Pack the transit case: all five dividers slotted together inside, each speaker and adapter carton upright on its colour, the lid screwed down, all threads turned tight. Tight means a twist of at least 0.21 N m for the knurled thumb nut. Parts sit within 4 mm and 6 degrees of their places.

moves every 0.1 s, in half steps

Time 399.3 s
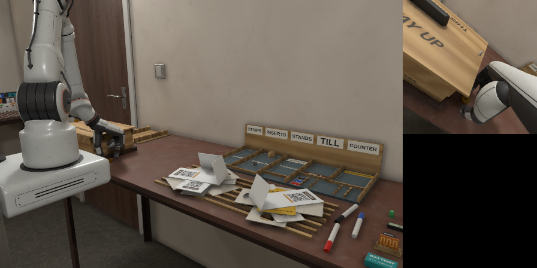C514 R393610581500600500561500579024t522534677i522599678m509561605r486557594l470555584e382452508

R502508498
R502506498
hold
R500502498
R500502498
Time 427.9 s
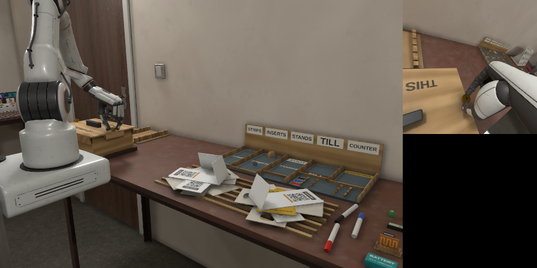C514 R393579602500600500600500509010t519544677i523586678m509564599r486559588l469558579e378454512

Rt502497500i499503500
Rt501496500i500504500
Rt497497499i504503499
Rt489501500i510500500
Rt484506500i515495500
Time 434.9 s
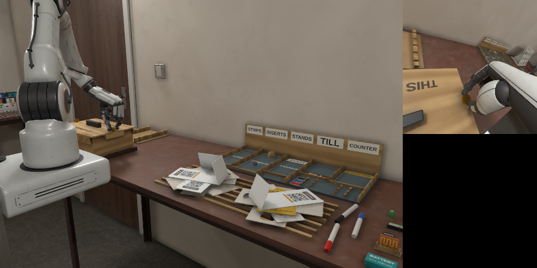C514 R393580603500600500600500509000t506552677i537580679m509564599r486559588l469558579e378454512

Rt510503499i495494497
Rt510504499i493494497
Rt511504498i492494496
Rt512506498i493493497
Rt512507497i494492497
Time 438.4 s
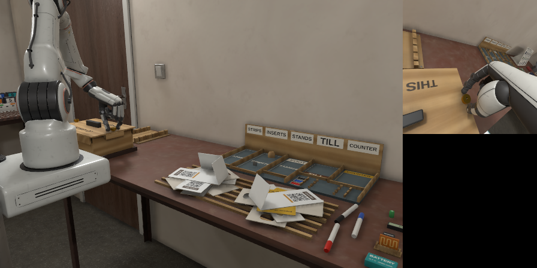C514 R393580603500600500600500509004t502548677i541583678m509564599r486559588l469558579e378454512

Rt508510499i495490498
Rt508509499i494490497
Rt508504500i496493498
Rt508504500i495494498
Rt510503499i495494497
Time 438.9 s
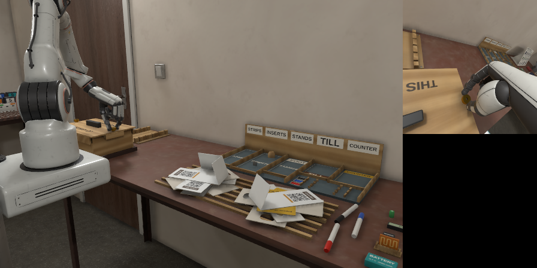C514 R393579603500600500600500509000t507551677i537580679m509564599r486559588l469558579e378454512

Rt511504499i493494497
Rt512505498i493494497
Rt512506498i493493497
Rt512507498i494492497
Rt510509497i494491497
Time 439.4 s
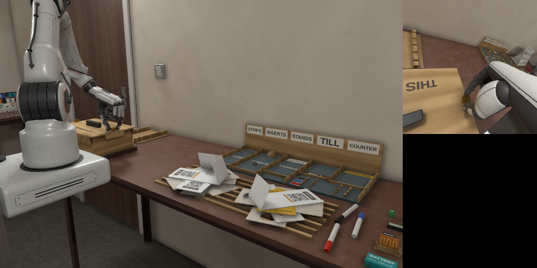C514 R393580602500600500600500509009t516544677i527586679m509564599r486559588l469558579e378454512

Rt509510497
Rt503498500i498503500
Rt502496500i500505500
Rt499496500i502504500
Rt493499500i508501500
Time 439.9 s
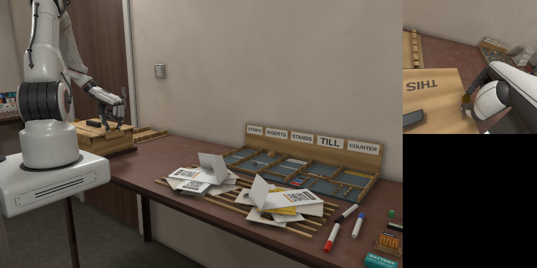C514 R393579603500600500600500509016t521540677i523590678m509564599r486559588l469558579e378454512

Rt485504500i513497500
Rt483508500i515493500
Rt489509499i510492499
Rt498509499i502492499
Rt505510499i496490498
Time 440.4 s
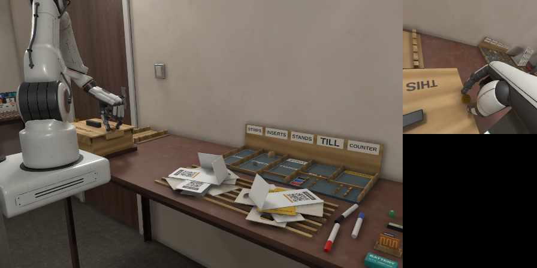C514 R393580603500600500600500509002t503549676i540581678m509564599r486559588l469558579e378454512

Rt508510499i494490498
Rt508505500i495492498
Rt509505500
Rt510504499i495493497
Rt511504499i494494497
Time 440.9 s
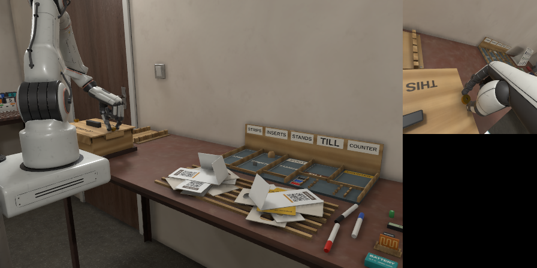C514 R393579603500600500600500509001t506550677i536581679m509564599r486559588l469558579e378454512

Rt512505498i493494496
Rt513506498i493493497
Rt513507498i493492497
Rt511508498i494491497
Rt509509497i496490497
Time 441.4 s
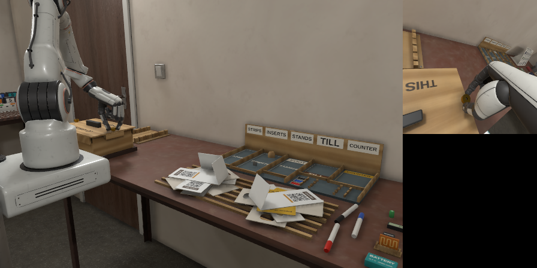C514 R393580602500600500600500509009t518544677i525586679m509564599r486559588l469558579e378454512

Rt504499500i498501500
Rt502496500i499504500
Rt500495500i500504500
Rt495497500i505502500
Rt488502500i512499500
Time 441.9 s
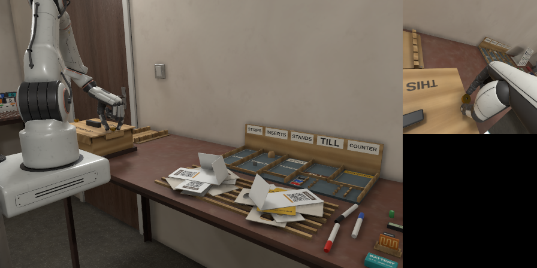C514 R393580603500600500600500509016t520539677i524590679m509564599r486559588l469558579e378454512

Rt484507500i516494500
Rt486509499i513492499
Rt494509499i505492499
Rt503509499i498491498
Rt508510499i494490498
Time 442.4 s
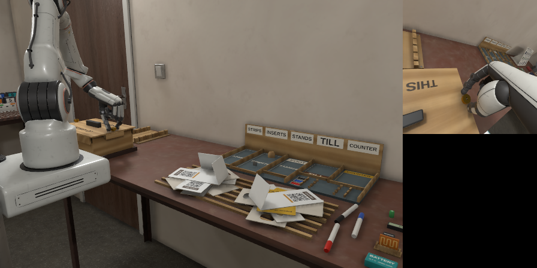C514 R393580603500600500600500509000t504551676i540580678m509564599r486559588l469558579e378454512

Rt509506500
hold
Rt508504500i495494498
Rt509504499i494494497
Rt511504499i493494497
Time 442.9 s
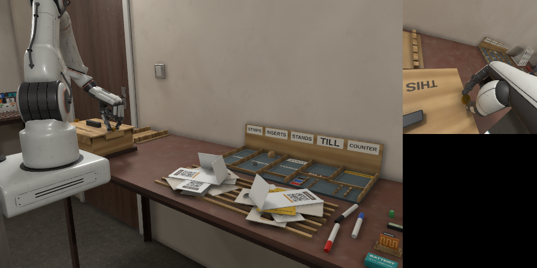C514 R393579603500600500600500509002t508550677i535582679m509564599r486559588l469558579e378454512

Rt512505498i493494497
Rt512506498i493493497
R500500498t512508497i494492497
Rt510509497i495491497
Rt505499500i496501500
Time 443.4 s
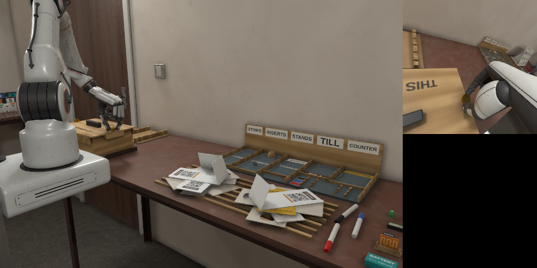C514 R393580602500600500600500509010t519544677i524586678m509564599r486559588l469558579e378454512

Rt503497500i498503500
Rt502496500i500505500
Rt498497499i503503499
Rt491500500i509501500
Rt484505500i514496500
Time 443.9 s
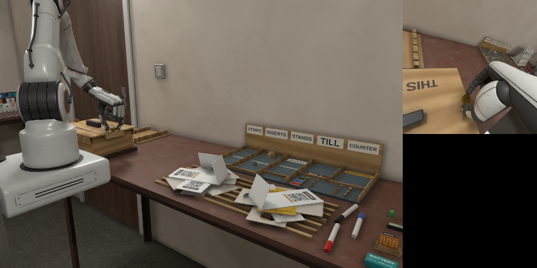C514 R393580603500600500600500509016t517539677i526590678m509564599r486559588l469558579e378454512

Rt484509500i515492500
Rt491509500i509491500
Rt500509500i501491499
Rt507510499i495490498
Rt508510499i494490497
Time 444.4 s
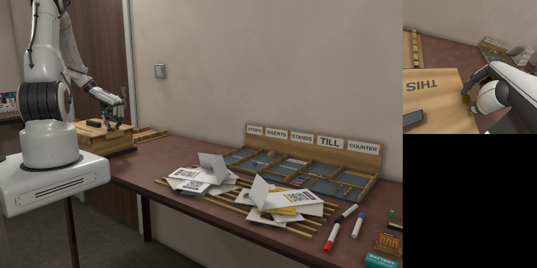C514 R393580603500600500600500509000t505551677i539580678m509564599r486559588l469558579e378454512

Rt508505500i495493498
Rt509505499i495494497
Rt510504499i494494497
Rt511504498i493494497
Rt512505498i493494497
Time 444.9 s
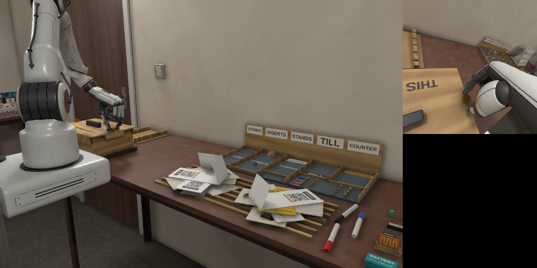C514 R393580603500600500600500509004t509548677i534583679m509564599r486559588l469558579e378454512

Rt513506498i493493497
Rt512508498i494492497
Rt511509497i495491497
Ri497490497
Rt503499500i497501500
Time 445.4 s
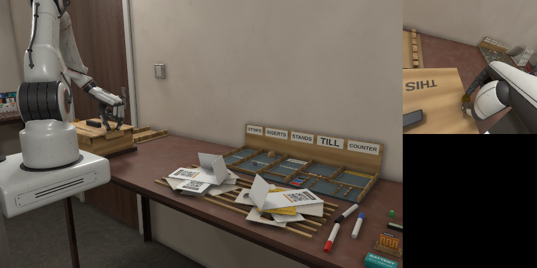C514 R393580602500600500600500509010t521544677i523586678m509564599r486559588l469558579e378454512

Rt501496500i499504500
Rt500496500i501504500
Rt494498500i507502500
Rt487503500i513498500
Rt483507500i515493500
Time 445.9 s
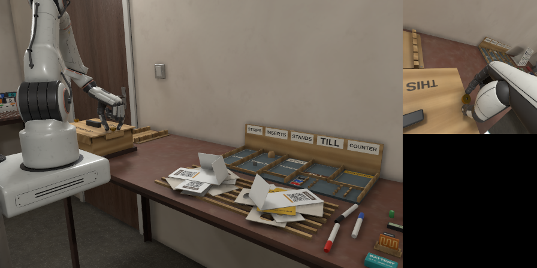C514 R393580603500600500600500509015t514540677i530590679m509564599r486559588l469558579e378454512

Rt487509499i511491499
Rt496509499i504492499
Rt504510499i497491498
Rt508510500i494490498
Rt509505500i495492498
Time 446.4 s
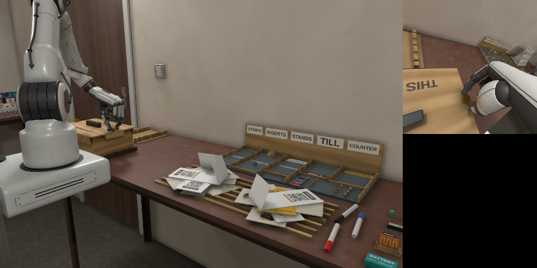C514 R393580603500600500600500509000t505552676i538580678m509564599r486559588l469558579e378454512

Ri495493498
Rt509504499i495494497
Rt510504499i494494497
Rt511505498i494494497
Rt512505498i493493497
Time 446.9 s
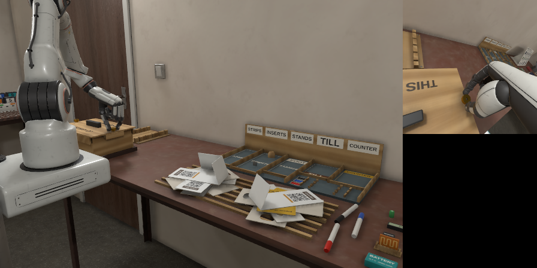C514 R393580603500600500600500509004t510548677i533583679m509564599r486559588l469558579e378454512

Rt512506498i493493497
Rt511508498i494492497
Rt510509497i496491497
Rt504499500i496501500
Rt502497500i498504500
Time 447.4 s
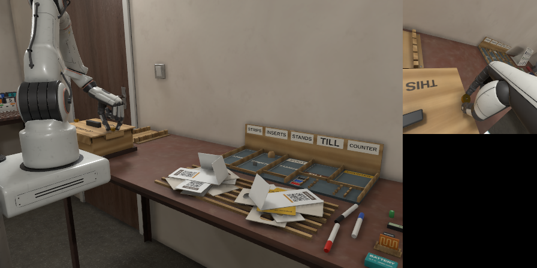C514 R393580602500600500600500509011t520543677i522586679m509564599r486559588l469558579e378454512

Rt501496500i500505500
Rt497497499i504503499
Rt490501500i511500500
Rt484506500i515495500
Rt485509500i514492500
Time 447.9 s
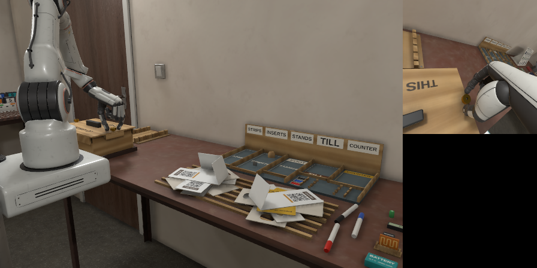C514 R393580603500600500600500509013t510541677i534589678m509564599r486559588l469558579e378454512

Rt492509499i507492499
Rt501509500i499491499
Rt507510499i494490498
Rt508509499i494490498
Rt509505500i496493498
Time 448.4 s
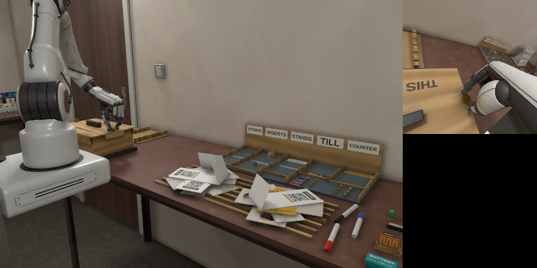C514 R393580603500600500600500509000t505552676i538580678m509564599r486559588l469558579e378454512

Ri496493497
Rt510504499i494494497
Rt511504498i493494497
Rt513505498i493494497
Rt513506498i493493497
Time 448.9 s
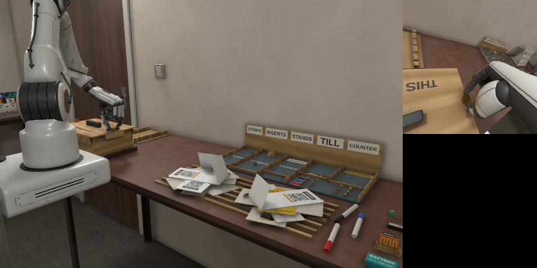C514 R393580603500600500600500509006t511546677i531584679m509564599r486559588l469558579e378454512

Rt513508498i494492497
Rt511509497i495491497
Rt509510497
Rt503498500i498502500
Rt501495500i499505500
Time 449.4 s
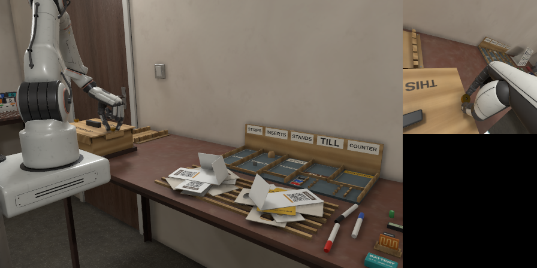C514 R393580602500600500600500509011t520543677i522587678m509564599r486559588l469558579e378454512

Rt499496500i501504500
Rt493499500i508501500
Rt486504500i514497500
Rt484508500i516493500
Rt489509499i510492499
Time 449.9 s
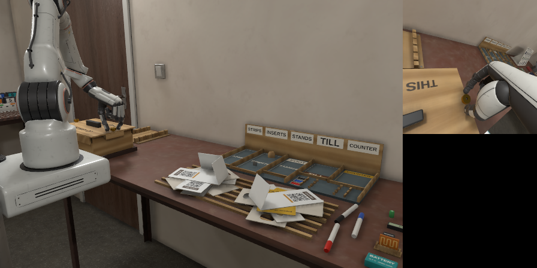C514 R393580603500600500600500509011t507543677i537587679m509564599r486559588l469558579e378454512

Rt498509499i502492499
Rt505510499i496490498
Rt508510499i494489497
Rt508505500i495492498
Rt508504500i495493498
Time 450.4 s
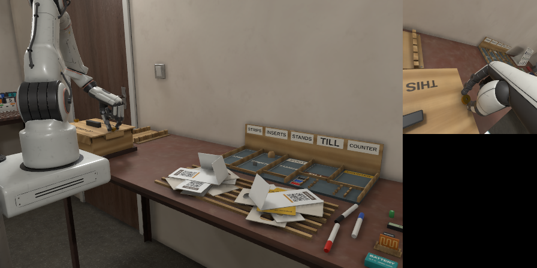C514 R393580603500600500600500509000t505552676i538580678m509564599r486559588l469558579e378454512

Rt509504499i494494497
Rt510504499i493494497
Rt511504498i493494496
Rt512505498i493493497
Rt512506498i493492497
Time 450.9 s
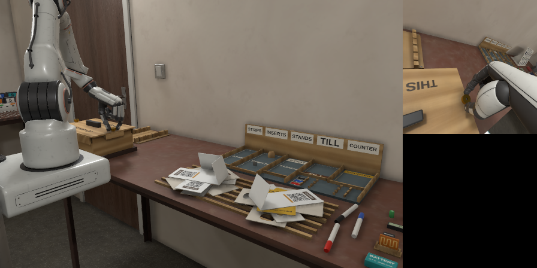C514 R393580603500600500600500509006t512547676i530585678m509564599r486559588l469558579e378454512

Rt512508498i494492497
Rt511509498
Rt506498500i497502500
Rt505495500i498504500
Rt503495500i499505500
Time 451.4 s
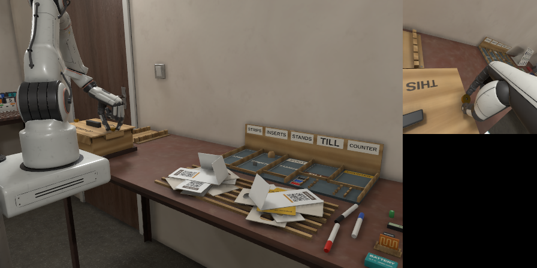C514 R393580603500600500600500510013t520542677i522588678m509564599r486559588l469558579e378454512

Rt496498500i505502500
Rt489502500i512499500
Rt484507500i516494500
Rt486509500i513492500
Rt494509500i505492500
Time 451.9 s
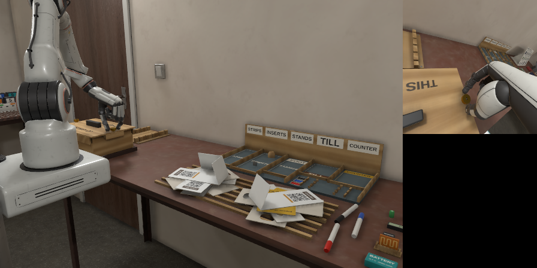C514 R393580603500600500600500509008t504545677i539585678m509564599r486559588l469558579e378454512

Rt503509499i498491498
Rt508510499i494489497
Rt509506500i495492498
Rt508504500i495493498
Rt509504499i495493497
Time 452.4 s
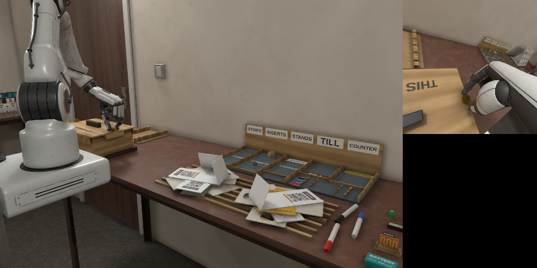C514 R393580603500600500600500509000t506552677i538581679m509564599r486559588l469558579e378454512

Rt510504499i494494497
Rt512503499i493494497
Rt514503499i493494497
Rt514503499i493493497
Rt515504498i494493497
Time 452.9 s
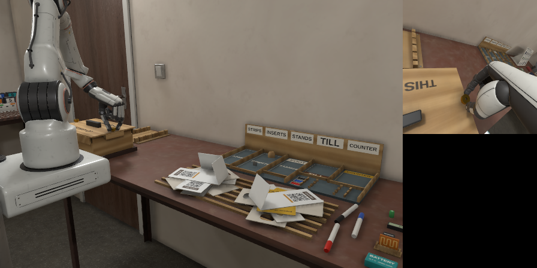C514 R394580602500600500600500509003t509550675i529584678m509564599r486559588l469558579e378454512

Rt515505499i495492498
Rt512505499i497492498
Rt511500500i499497498
Rt510493501i500504499
Rt509491502i499507500
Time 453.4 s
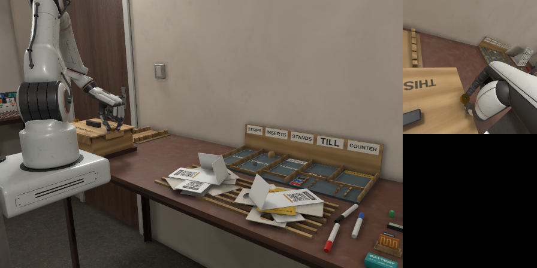C514 R394580602500600500600500509009t515545675i523586678m509564599r486559588l469558579e378454512

hold
hold
Ri500501500
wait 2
Rt500501500i499501500m499500503r500499502l500499502
Rr500497505l501498504
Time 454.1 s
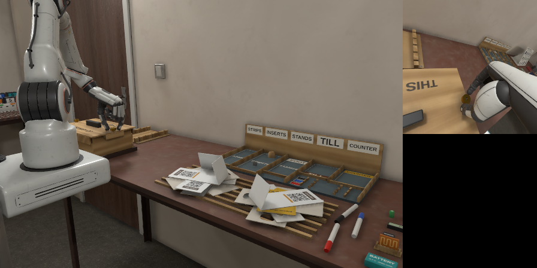C514 R393580603500600500600500509017t521540677i522592678m509563601r486559590l469558580e378454512

Ri499502500m499500503r500498505l500499503
Rt500496500i500505500m500500502l500500502
Rm500499502l500499502
Rm500499502
Rl501499501
R500488498m500499501
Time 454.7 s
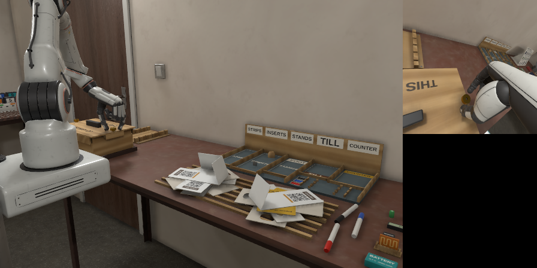C514 R393580603500600500600500509022t521536677i522597678m509562605r486557594l469556584e378454512

R500478496
R500470498
R502470498
R502478498
R500490498
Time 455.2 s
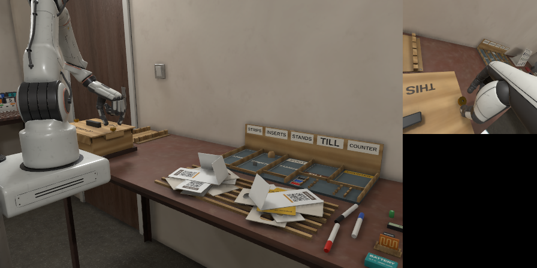C514 R393573602500600500600500509022t521536677i522597678m509562605r486557594l470556584e379452509

hold
hold
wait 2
Rt500499500i500501500
Rt500492501i500511502m499500509
Rt500475503i502523503m498510537
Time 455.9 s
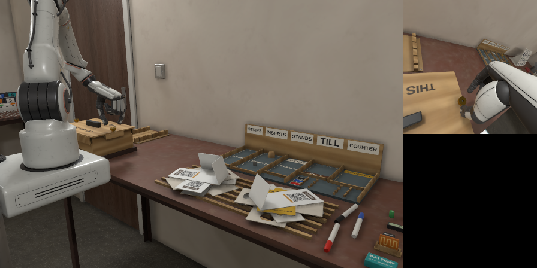C514 R393573603500600500600500509026t521534677i522600679m509561608r486557594l470556584e379452509

Rt500462501i506537501m497546563
Rt501461497i507538497m499577557
Rt500473496i509525497m502565529
Ri506511497m503541506
Rt500495499m502517500
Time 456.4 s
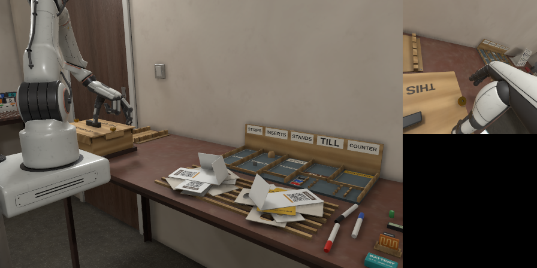C514 R393573603500600500600500509136t521486675i532644679m508641678r486557594l470556584e379452509

hold
hold
Ri501506498
R502498498500498500500t500504501i501500499m500496500
R500500498500494500500t500509502i501494500m500491500
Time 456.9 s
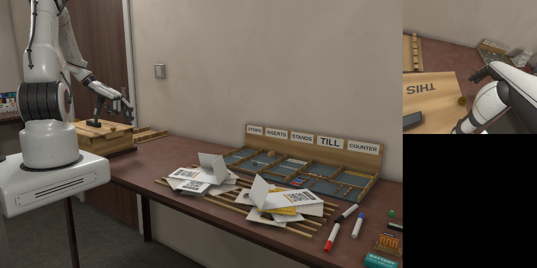C514 R393573603500600500599500510135t522487676i533641680m509646678r486557594l470556584e379452509

R500502498500488500500t500514501i500492499m500489500
R500504500500480500500t500513500m500489500
R500504500500476500500t500510500i500494499m500488500
R500504500500476500500t500510500i500489500m500488500
R500502500500478500500t500512500i500488500m500488500
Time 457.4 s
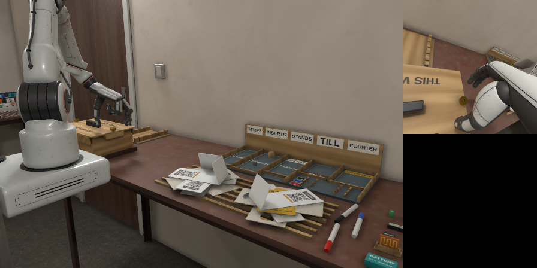C514 R393575603500600499596500530099t522507677i533626678m509627678r486557594l470556584e380451506

R500502500502482500500t500511500i500489500m500488500
R500500498502488500500t500510500i500489500m500488500
Rt500509500i500489500m500488500
Rt500509500i500488500m500488500
R502500498t500509500i500488500m500488500
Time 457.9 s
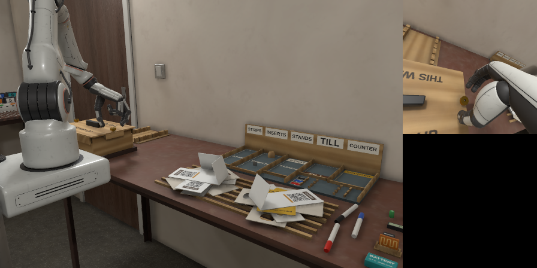C514 R393575603500600500593500537063t522523677i533607678m509607678r486557594l470556584e380450504

Rt500509500i500488500m500489500
Rt500510500i500494500m500494500
Rt500500499
Rt500504499i500496499m500497499r500500498l500500499
Rt500502500i500499500m500499500r500501500l500500501
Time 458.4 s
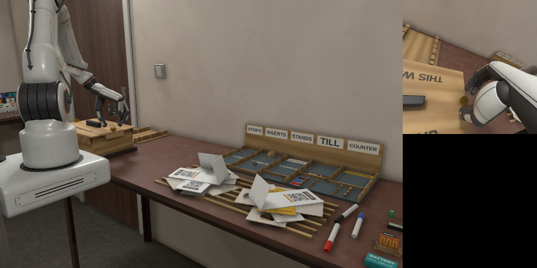C514 R393575603500600500593500537045t522531676i533597678m509597678r486557593l470556584e380450504

Rt500504500r500500501
Rt499500500i500501500r500500501l501500501
Rt500501500i500501500m500501500
Rt500501500
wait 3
R500508498
R500516498
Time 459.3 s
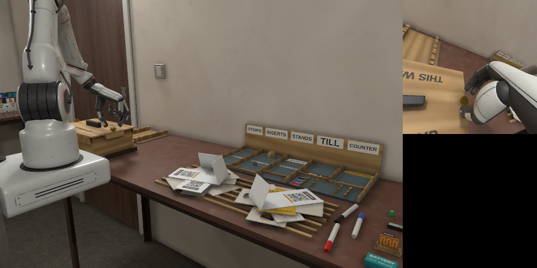C514 R393576603500600500593500537043t522534676i533598678m509598678r486557594l470556585e380450504

R500520498
R502516498
R502510498
hold
hold
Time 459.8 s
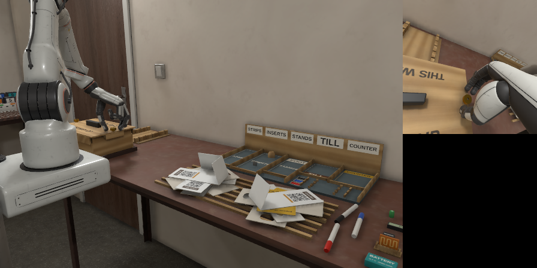C514 R393580603500600500593500537043t522534676i533598678m509598678r486557594l470556585e380451507

hold
R500498498t500504500i500495500m500495500
R500500498
Rt500504500i500495500m500495500
Rt500503500i500495500m500495500
Rt500503500i500495500m500495500
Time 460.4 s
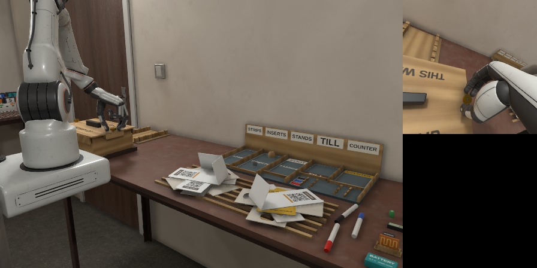C514 R393580603500600500593500537030t522539676i533591678m509591678r486557594l470556585e380451507

Rt500503500i500494500m500495500
Rt499503500i500495500m500495500
Rt499504500i500494500m500495500
Ri500494500m500494500
Rt500499500i500494499m500500499
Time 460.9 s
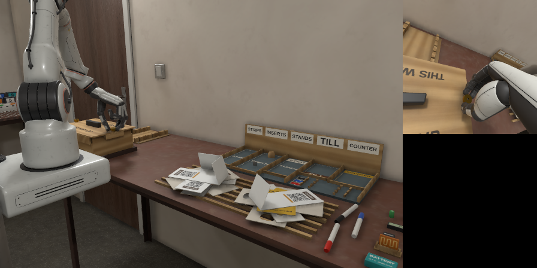C514 R393580603500600500593500537020t521542677i534583679m509585679r486557594l470556585e380451507

Rt501505499i500497499m500496498r500500499
Rt502518495i498492497m500491496r500500496l500500497
R500498498500502500500t503529491i497487495m499485494
R500498498500514498500t502524493i498489496m499488495r500500496l501501496
R500496498500526498500t502521493i498490496r500500496l501501496
R502496498500532500500m500489495r500500496
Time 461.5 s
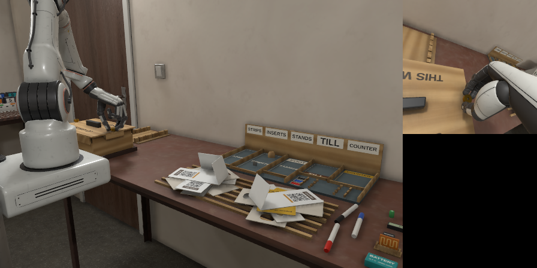C514 R393580603501600500596499527016t520545676i534582678m508584678r486557589l470557580e379453509

R502498498500532500500r500501496l500501497
R502496498500532500500r500501496l500501497
R502496496500534500500t506523493r500501496l500501497
R502496496500534500500t508526492i498489496m499487494r499501496l500501497
R502496496498532500500t510529490i497488495m499485493r499501497l500501497
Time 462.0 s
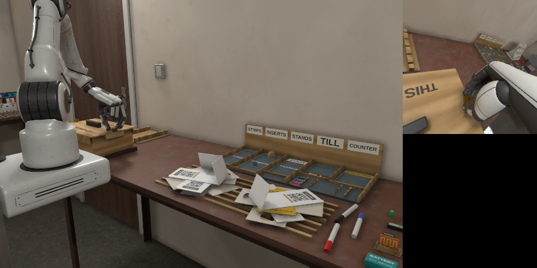C514 R393580604501600500600499496016t517545676i534580677m509584678r486558582l469558575e377457516

R502496496498524502500t510530489i497487495m499484492r499502498
R502496496500516502500t511530489r500502498
R502496494500512500500
R502496494500512500500
R502496494500512500500t513530490r499501499
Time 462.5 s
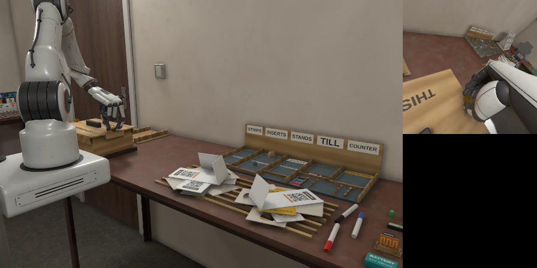C514 R393580604501600500598499481015t516546675i534580677m509584678r486560580l469559573e377460520

R502496496500512500500
R502496496500512500500
R500498496500498500500t514531489
hold
hold
